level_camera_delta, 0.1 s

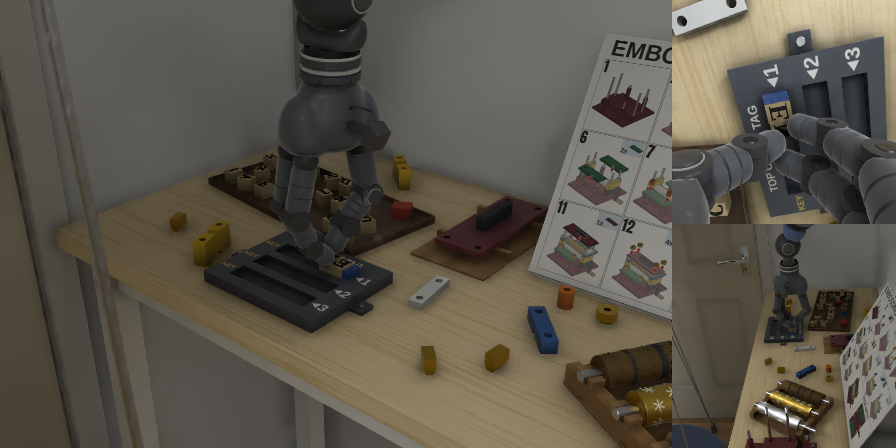R -16 377 756, -4 100 2, -84 -2 -55, 0, tips 0 -10 175, 15 12 178, -15 3 176. Base. Camera 423, -1 43 90, 100 2 0

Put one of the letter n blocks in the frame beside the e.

R500500500t500502499i500495498m500504501 B500500500
